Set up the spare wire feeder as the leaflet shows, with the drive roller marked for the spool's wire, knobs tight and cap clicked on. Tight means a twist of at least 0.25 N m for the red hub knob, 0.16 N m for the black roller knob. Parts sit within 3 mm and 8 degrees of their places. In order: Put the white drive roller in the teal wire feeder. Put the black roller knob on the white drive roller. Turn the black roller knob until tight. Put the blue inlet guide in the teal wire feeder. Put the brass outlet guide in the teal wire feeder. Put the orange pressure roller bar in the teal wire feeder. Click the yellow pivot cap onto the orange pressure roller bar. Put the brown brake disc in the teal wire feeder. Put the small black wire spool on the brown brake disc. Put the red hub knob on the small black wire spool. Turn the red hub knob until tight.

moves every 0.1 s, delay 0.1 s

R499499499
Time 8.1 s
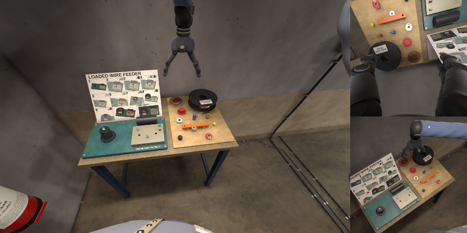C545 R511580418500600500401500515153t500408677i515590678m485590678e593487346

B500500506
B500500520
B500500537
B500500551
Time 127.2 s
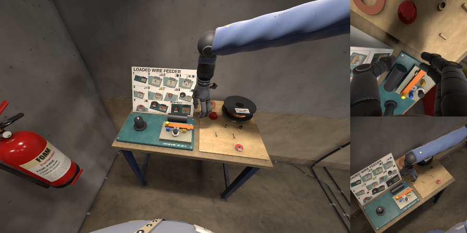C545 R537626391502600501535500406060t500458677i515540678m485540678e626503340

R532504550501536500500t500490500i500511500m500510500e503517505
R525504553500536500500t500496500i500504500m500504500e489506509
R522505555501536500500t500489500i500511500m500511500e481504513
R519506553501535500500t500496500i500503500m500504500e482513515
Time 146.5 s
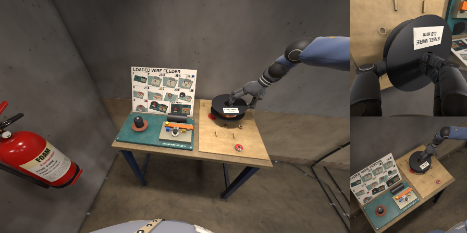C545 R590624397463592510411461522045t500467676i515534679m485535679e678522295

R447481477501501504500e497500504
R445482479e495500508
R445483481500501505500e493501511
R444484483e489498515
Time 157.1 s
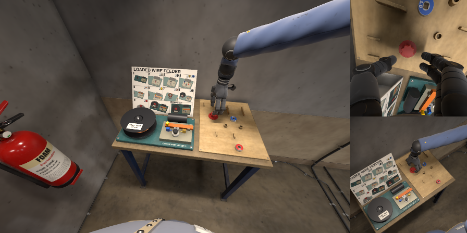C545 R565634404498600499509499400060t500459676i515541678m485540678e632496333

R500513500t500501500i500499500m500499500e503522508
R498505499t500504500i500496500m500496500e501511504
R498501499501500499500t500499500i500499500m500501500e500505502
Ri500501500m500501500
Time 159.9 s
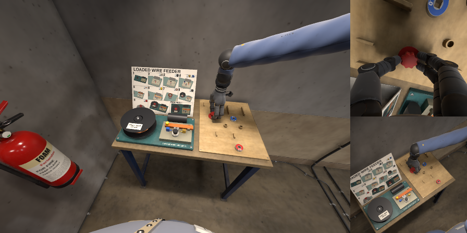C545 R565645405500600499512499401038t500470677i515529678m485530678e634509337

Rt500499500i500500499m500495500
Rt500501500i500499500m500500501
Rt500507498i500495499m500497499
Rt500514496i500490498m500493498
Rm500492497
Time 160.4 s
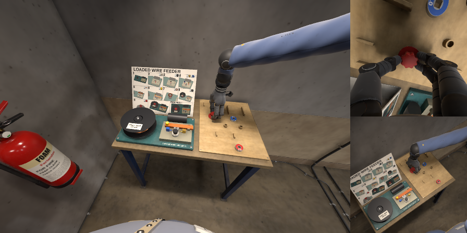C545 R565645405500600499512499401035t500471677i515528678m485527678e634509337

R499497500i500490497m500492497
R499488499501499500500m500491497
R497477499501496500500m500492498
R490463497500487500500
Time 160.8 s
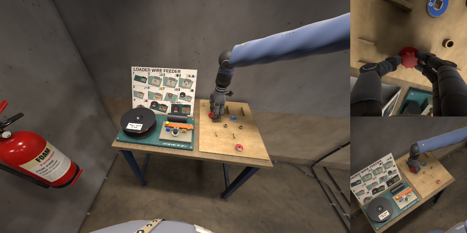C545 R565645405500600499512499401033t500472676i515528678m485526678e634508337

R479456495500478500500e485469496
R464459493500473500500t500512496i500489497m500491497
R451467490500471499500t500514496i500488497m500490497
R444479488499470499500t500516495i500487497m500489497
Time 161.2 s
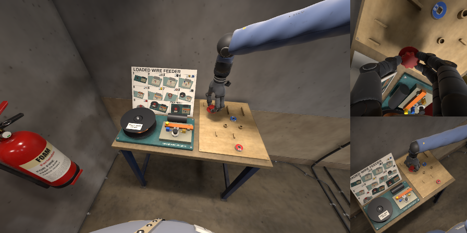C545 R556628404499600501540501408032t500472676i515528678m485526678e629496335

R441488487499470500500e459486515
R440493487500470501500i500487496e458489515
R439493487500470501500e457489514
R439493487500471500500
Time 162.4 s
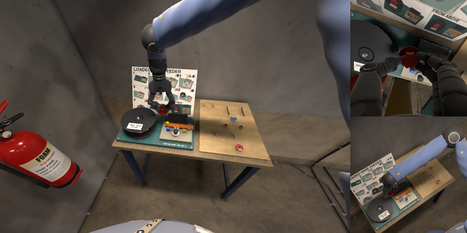C545 R480617388500600500598500518032t500473676i515528678m485526678e569479346

R441495487500471500500
R447499488500474501500
R457504490500479501500
R473508494500488501500
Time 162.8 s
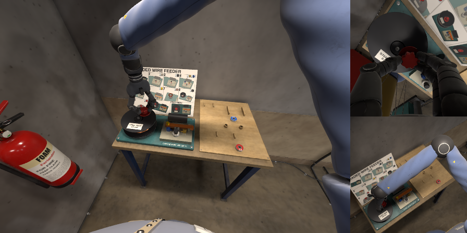C545 R456616383501600500582499557032t500473676i515528678m485526678e547477345

R488511497500495501500
R497509499
R500505499
hold
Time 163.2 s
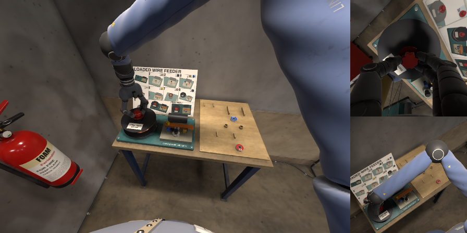C545 R449620382500600500575500567032t500473676i515528678m485526678e539480345

hold
R499499499
hold
R500499499
hold
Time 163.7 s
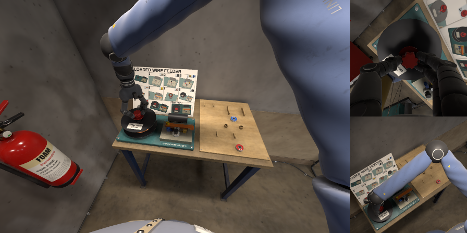C545 R449621381500600500575500566032t500473676i515528678m485526678e539480345

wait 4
R500499499
hold
hold
R500499499
R500501498501500497500
R499502496502500495500
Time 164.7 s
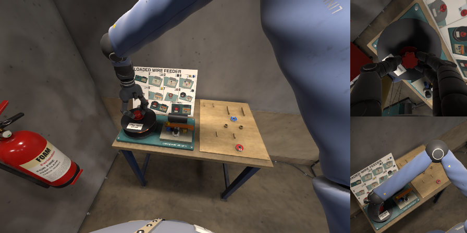C545 R449621381500600500575500566032t500473676i515528678m485526678e540480345

R498503496501500496500
R499503498
R500503500
R500503499
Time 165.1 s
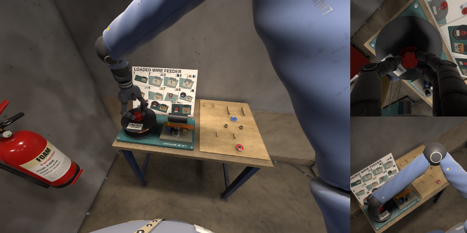C545 R449623381505600501575496566032t500473676i515528678m485526678e535480345

hold
hold
hold
R500500500500523499500i500486496m500488496e501510506
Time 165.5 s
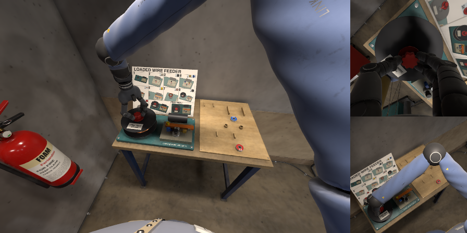C545 R449624381504600501575496566032t500473676i515528678m485526678e534481345

R499500500500546499500t500517495i500485496m500487496
R499500501500554499500
R499500502500555499500
R500500502500555499500t500517494
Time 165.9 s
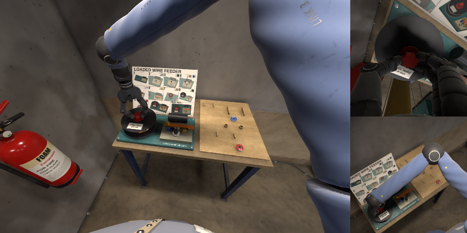C545 R448624381505600498598496520032t500473676i515528678m485526678e538487349

R500500502500554499500
R501499502500553499500e514524513
R501499502500553499500
R501499502500552499500
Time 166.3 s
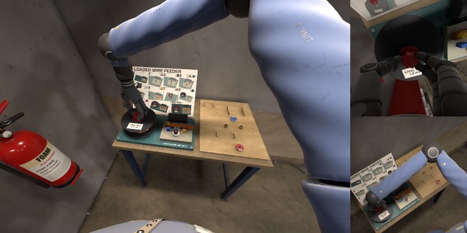C545 R448624382502600495582496444031t500473676i515528678m485526678e545498355

R502499502500551499500
R502499502500551499500
R503499502500551499500e515522508
R503499501500550500500
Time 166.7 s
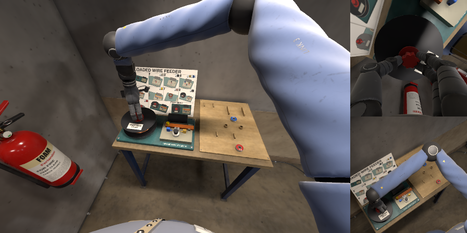C545 R449624382498600495520495402031t500474676i515528678m485527678e551509360

R503499501500549500500
R503499501500548499500e511517505
R503499500500548499500
R503499500501548499500t500514495i500483495m500485495
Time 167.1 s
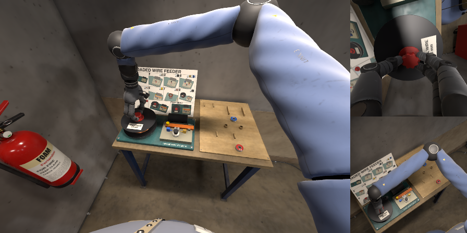C545 R449624382495600496458495409031t500474676i515529678m485527678e557517362

R503499500500548499500
R503499500500549500500e505514503
R502499499500547500500e502500500
R502499499501545499500e498491498
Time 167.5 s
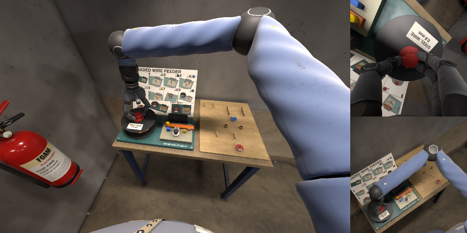C545 R450624382495600500406495468031t500474676i515529679m485527678e560523364

R502499499501543499500
R502499499500543499500e497496499
R502499499500543500500e495488497
R501499499500543499500
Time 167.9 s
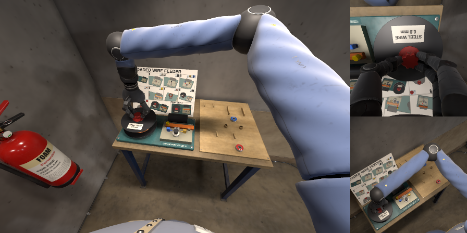C545 R450624381496600503403495524031t500474676i515529678m485527678e558521364

R501499499500544499500e494501500
R501499499500543500500t500513496i500485496m500487496e493492498
R501499499501532500500t500505499i500494499m500495499e493485496
R502499500500517499500t500499500i500501500m500501500e495489497
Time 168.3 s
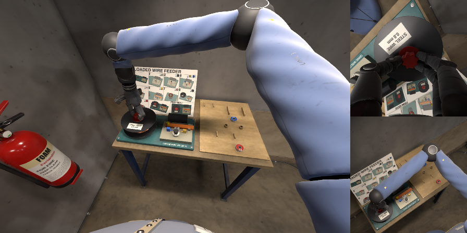C545 R450624381499600505442496582032t500474676i515528678m485527678e555518363

R502499500500507499500t500499500i500502500m500502500
Rt500498500i500503500m500503500
Rt500497500i500503500m500504500
Rt500491500i500507500m500508500
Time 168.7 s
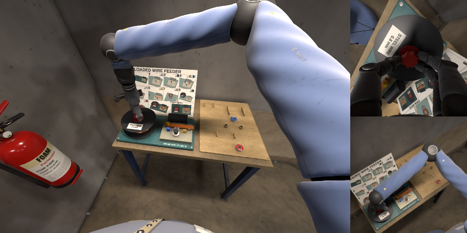C545 R450625381500600505456496590037t500471676i515531679m485529678e554515362

Ri500507499
Ri500503499
hold
R498499499i500499500
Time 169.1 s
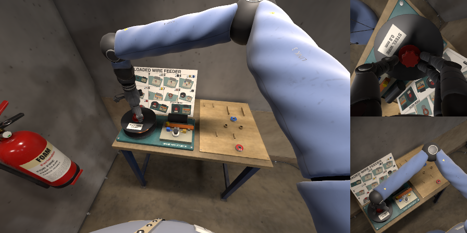C545 R450624381500600505456496590051t500463677i515538678m485536678e554515362

hold
hold
hold
R500499499500479500500e503493498
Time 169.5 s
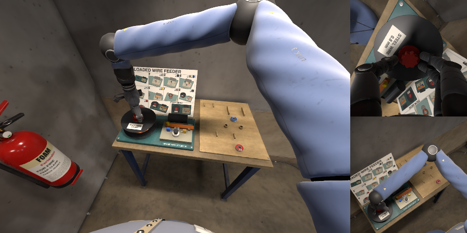C545 R450624381501600505456496590052t500462677i515537678m485537678e553515362

R500499499500458500500
R500498499500451500500e504487496
R499498499499451500500
R499499500499452500500e502487496
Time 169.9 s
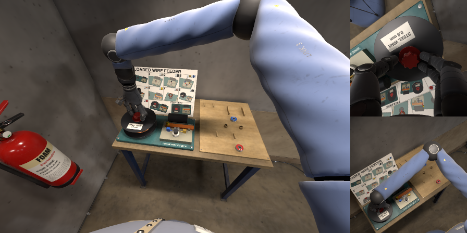C545 R450624381499600505425496566052t500462677i515537678m485537678e554510360

R499499500500452501500
R500499499500452500500e499485495
R500499500500451500500
R499498500500450500500e492483493
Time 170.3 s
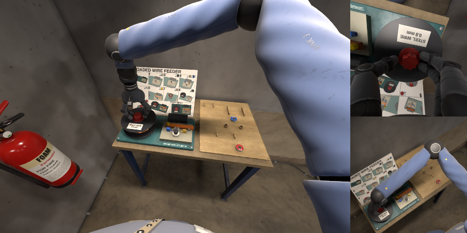C545 R450625381496600502400496491052t500462677i515537678m485537678e554504358

R499499500500450500500
R499499499500450500500e488481491
R499499499500450500500
R499499499500450500500
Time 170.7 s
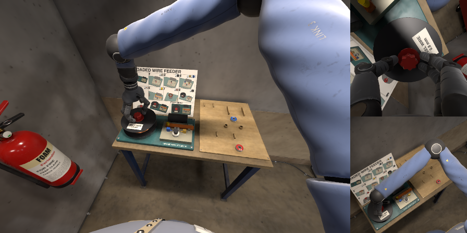C545 R450624381497600499433497426052t500462677i515537678m485537678e550495355

R499499500500450500500e483481489
R499499499501449500500
R499499499501448500500
R499499499500448500500e480480485
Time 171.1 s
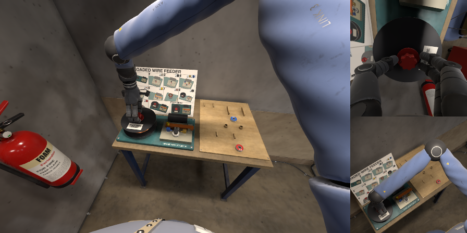C545 R450624381499600497502497400052t500462677i515537678m485537678e543486349

R499499499500448500500
R499499499501447501500
R500499499501446501500e480481483
R500499499500445501500
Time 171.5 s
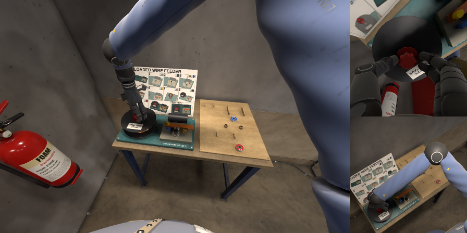C545 R450624381501600498572498431052t500462677i515537678m485537678e534477343

R499499499500445501500
R499499500500448501500e486489489
R500498499500453501500e493494494
R501499499500457501500e500499500
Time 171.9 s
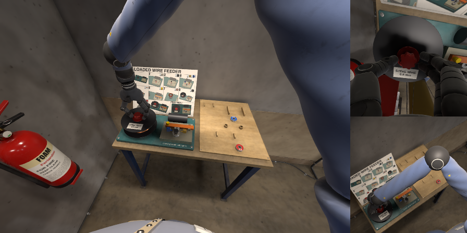C545 R449624381502600499600498495052t500462677i515537678m485537678e526470335

R500500499500459501500e501501501
R500499499500459501500e502502502
R500498499500459501500e501501501
R500498499500459501500e502502502
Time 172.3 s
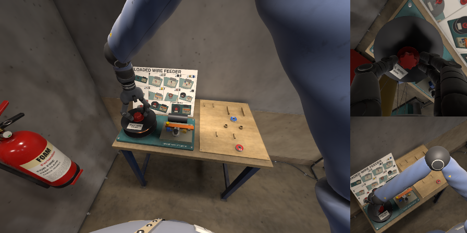C545 R449625381501600500578499562052t500462677i515537678m485537678e526469334

R500499499500459501500e501502501
R499499499500461501500t500504500i500496500m500496500e500502501
R499498500500473500500t500505500i500495500m500495500e502504504
R500498500500487500500t500505500i500495500m500495500
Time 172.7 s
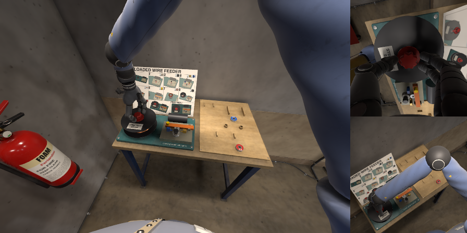C545 R449624381500600500529500596051t500463677i515536678m485536678e526468334

R500499499500496500500t500505500i500495500m500495500e504505505
Rt500505500i500495500m500495500
R500499499t500505500i500499500m500495500
Rt500505499i500496499m500496499
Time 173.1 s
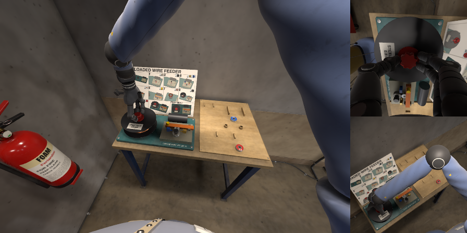C545 R449624381500600500517500598040t500469677i515532678m485531678e527469335

Rt500506498i500495499
Rt500508497i500493498m500493498
R500500499t500509497i500492498
R501500500i500491498m500495499
R501500500
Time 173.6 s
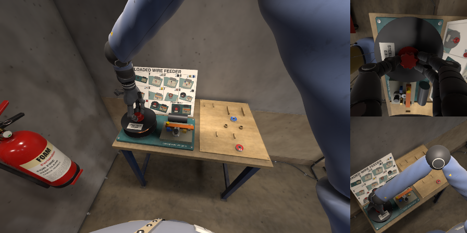C545 R449624382500600501517499598036t500470676i515532678m485525677e527469335

Rt500510497i500490498m500496499
Rt500511497i500489498
Rt500512497m500496499
Rt500506499i500494499m500498500
R501499499t500500499i500500499m500501500e505506506
R501498499t500506499i500495499m500498500e507507507
R501498500500500500500t500513496i500492498m500492498
Rt500519494i500487497m500488497
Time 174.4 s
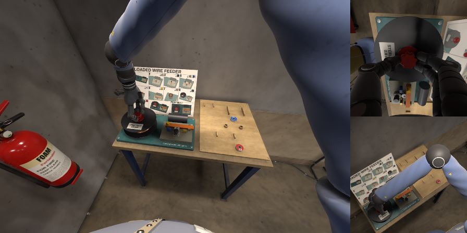C545 R450624382500600500517500598036t500469676i515529677m485525677e529470337

hold
Rt500519494m500488497
hold
hold
R500498500500522500500t500518494
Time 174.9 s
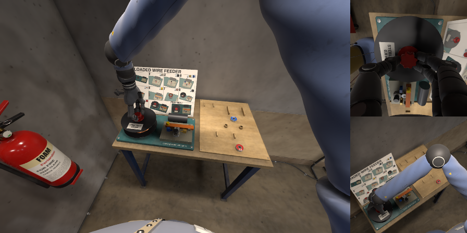C545 R450624381500600500517500598032t500471676i515526677m485523677e529470337

R500498500500544500500
R500498501500554500500
R500498501500555499500
R500498501500555499500
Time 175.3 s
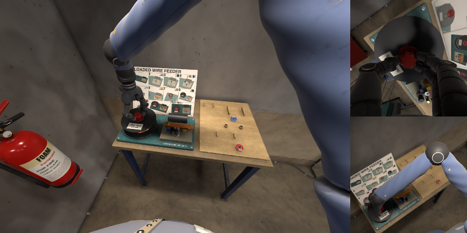C545 R450624381500600500563500577032t500471677i515526677m485523677e535476342

R500498501501555499500
R501498501501554500500e514520514
R501498502501553500500
R501497502500553499500
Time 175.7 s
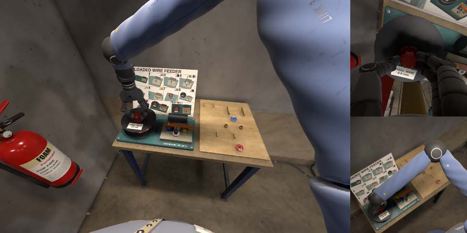C545 R449624381500600500600500509032t500471677i515526677m485523678e541485348

R502498502500553499500
R502498501501553499500
R502497501501552499500
R503497501500552499500e509521510
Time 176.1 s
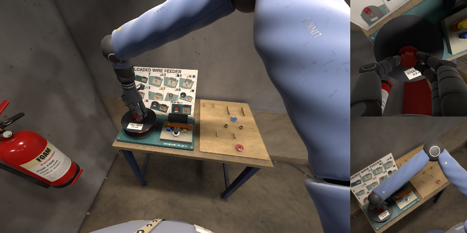C545 R449625381500600500571500430032t500471677i515526677m485523678e546494354

R503498501500553499500
R503497501500553499500
R504497500500552499500e509520508
R504497500500551499500e508516506
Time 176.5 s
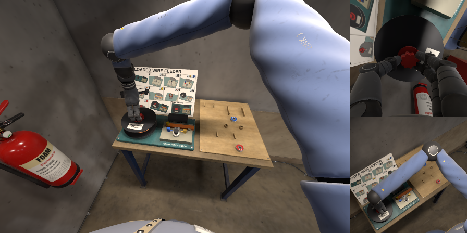C545 R449625381500600499512499401032t500471676i515526677m485524678e550504358

R503497499501550499500
R503497499500550499500
R503497499500550499500
R503497498500550499500m500486495
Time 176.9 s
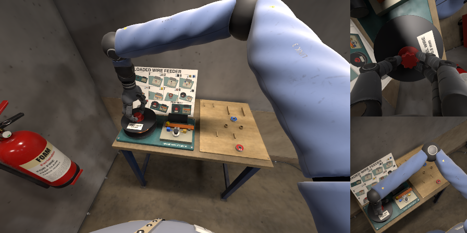C545 R449625382499600499434499424032t500472676i515527678m485525678e552511360

R502497498500550499500e504514504
R502497498500550499500
R501497498500550499500
R501497498500548499500e500500500
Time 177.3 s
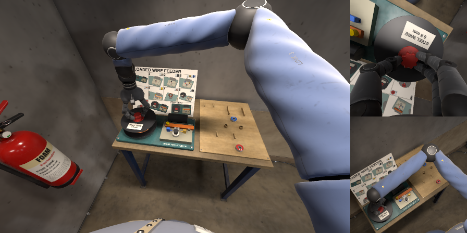C545 R449625381499600499402499479031t500472676i515527678m485525678e554518362

R501497498500546499500e499492498
R500497498500545499500
R500497499500545500500e500500500
R500497499500544500500e499495499
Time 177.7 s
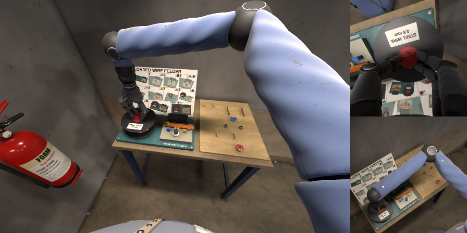C545 R450625381499600500411500546031t500472676i515527678m485525678e554519363

R499497499500536499500t500508498i500494499m500493498e498496499
R499497500500521500500t500501500i500500501m500500501e498496499
R500497500500509500500t500499500i500502500m500502500
Rt500498500i500503500m500503500
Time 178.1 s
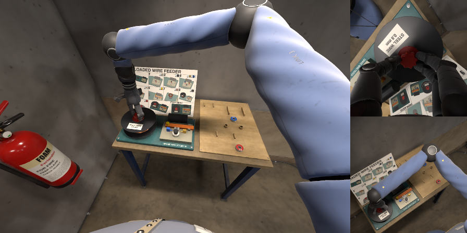C545 R450625381499600500445499583034t500470677i515528678m485526678e554517362

Rt500497499i500504499m500504499
Rt500493499i500508500m500509500
R499499499t500493500m500509500
Ri500504500m500506500
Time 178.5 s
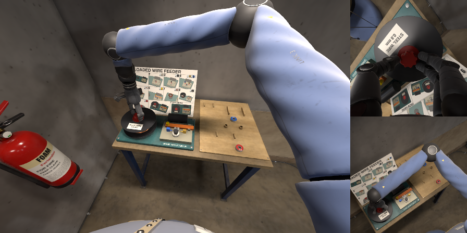C545 R450625381499600500446500584046t500465676i515534678m485532678e554517362

Rt500498500
R499498499
hold
R499499499
Re499498499
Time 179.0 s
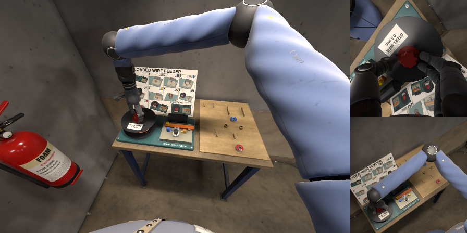C545 R449624381499600500446500584052t500462676i515536678m485536678e554517362

hold
R499498499500497500500
R499499499500480500500
R500500499500462500500
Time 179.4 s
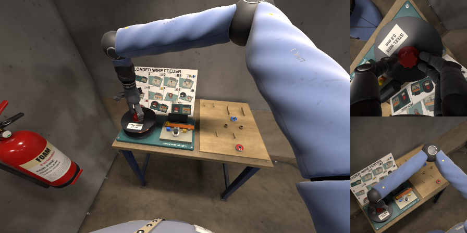C545 R449624381499600500445500583052t500462676i515536678m485536678e553515362

R500499499500453500500e497486496
R499498499500451500500
R499499499500450500500e495482494
R499500498500450501500
